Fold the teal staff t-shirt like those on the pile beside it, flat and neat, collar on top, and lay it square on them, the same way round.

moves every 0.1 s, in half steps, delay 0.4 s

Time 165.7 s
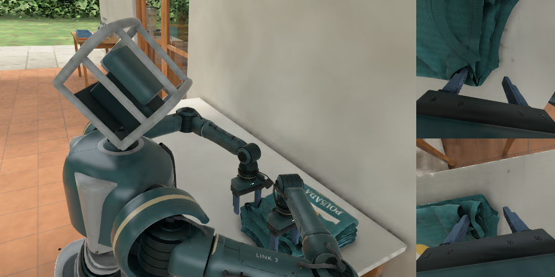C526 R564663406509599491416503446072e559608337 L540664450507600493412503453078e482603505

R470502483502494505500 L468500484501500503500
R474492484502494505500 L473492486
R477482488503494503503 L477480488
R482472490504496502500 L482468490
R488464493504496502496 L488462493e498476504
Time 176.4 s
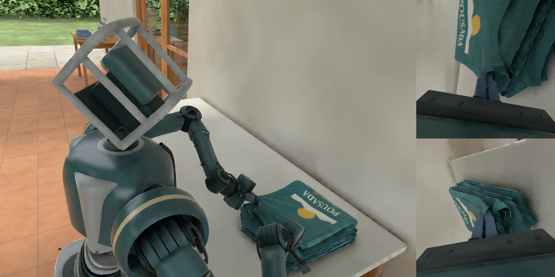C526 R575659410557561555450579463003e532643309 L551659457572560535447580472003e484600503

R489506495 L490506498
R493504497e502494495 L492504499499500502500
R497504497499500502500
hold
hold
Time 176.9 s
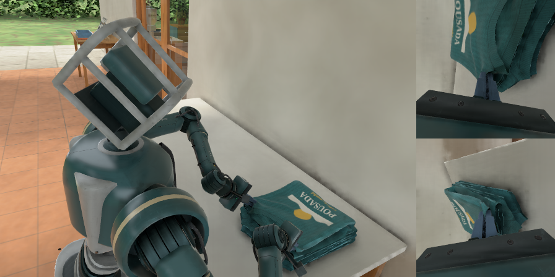C526 R571661409555565553448576461003e531642307 L547660456570562534445578471003e484601504

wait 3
R499498502499500502515 L500500500500500500508
R499498502499500502519 L500500500499500502519
R500498500 L502498501
R500498500499500502507 L500498500497500501508
R492492494497500503500 L491494496497500503500
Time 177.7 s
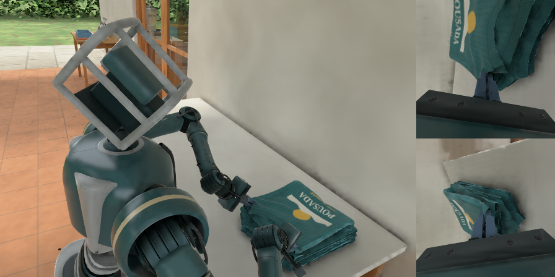C526 R571662408554565553447576461003e532642307 L546661456570563534444578470003e483602504

R482488490496500505500 L480492491498500505500e499490502
R475486487496500505500 L473486486498500505500e503484497
R475486487496500505504 L470486483498500505505
R475484487495500507500 L472484485498500505500
R479478489495500507503 L477480488498500505500
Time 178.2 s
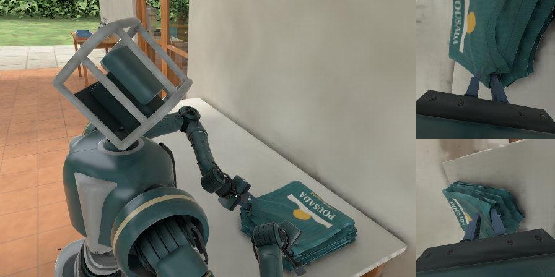C526 R570661408553567552446574460024e532641307 L546660456569565533443576469023e483601504

R486478492494498508500 L484478493497498507500
R491476496492498509500e520482513 L489476495493498510505
R496470498490496509500 L496472500491496511500
R499464502489494510504 L500466504491492511500
R505462504489494510500 L504462506490490513500
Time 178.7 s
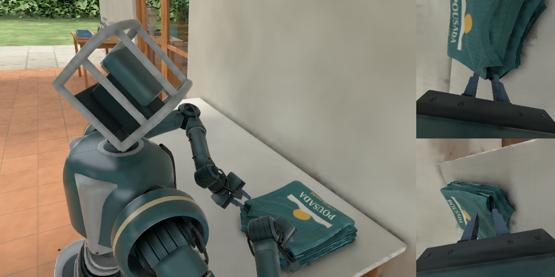C526 R564656405550572549442569457031e534639306 L539656452566569532440573467028e483598504

R507458505487494510500 L505458509489492515504
R508458506486494511500 L506458511489492515500
R510458507485494513505 L508460512489490515500
R512466507484492512500 L510466511487490514500
R512472507484490511500e530466535 L511472509487490514503
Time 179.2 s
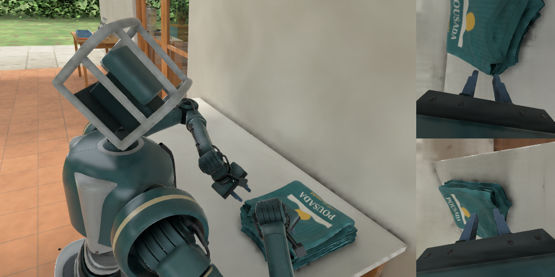C526 R563648404541580544438560449035e541635312 L538648452556577529435563459033e482593506

R514482508487488505500e525460518 L511480509487486510500
R516486509490484498500e519460506 L514488508490480502500
R516490509491482496500e513472506 L516492509490478498500
R516490509492480494505 L518492508490478498500
R517492512492478494500 L518492510490478498500
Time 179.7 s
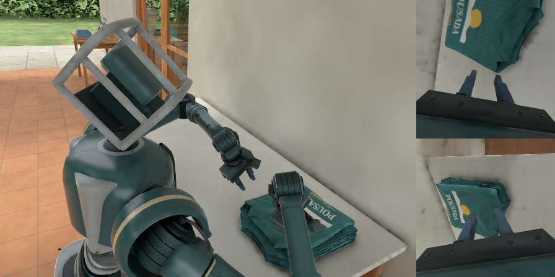C526 R566638406530589534436545438040e550629324 L540638455543587524431549446040e480588507

R519494513492478494500 L518492510490478498505
R519492513491480496500 L519492511490476498500
R519492511491480496500 L519492511490476498503
R519492511490478493500 L521492511491476496500
R519492513490478493503 L521494511491476496500
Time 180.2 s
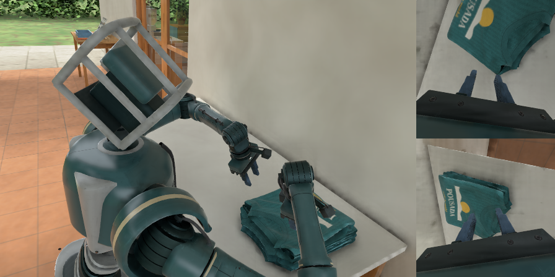C526 R570635408527591531449541424045e553622326 L544635457538589524443543430040e481588506

R520492513492480494500 L521494511490478498500
R522494514491480496497 L521494511488478497500
R522494514491478496500 L524494510488476497500
R522494514492478494500 L524496510490476498505
R523496512492478494500 L523496512490478498500e508494491
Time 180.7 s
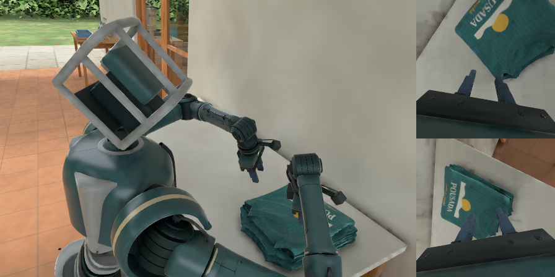C526 R576633411526592528468536412048e556618331 L550633460535590524462537416043e482589505

R523496512492480494500 L523494512491478496500
R522494514492480494500 L525494513491478496500
R521496516492480494500 L526496511490478498500
R524496515492480494505 L526498511490478498500
R524496515491480496500 L526498511490478498503
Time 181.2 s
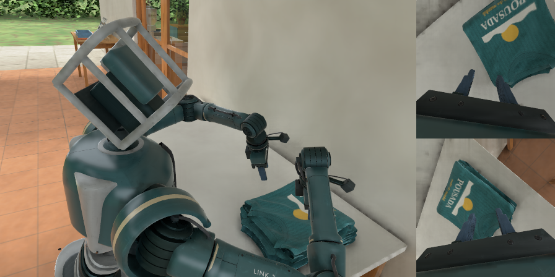C526 R582632415525594525487529405045e558615336 L556632463532592522481529406048e484590503

R524496515491480496500 L526498511491478496500
R522498514492482494500 L526498511491478496500
R522498514492482494500 L524498510492480499496
R522498514492482494500 L525498509492482499497
R524498515493482495500 L526498511492482499500
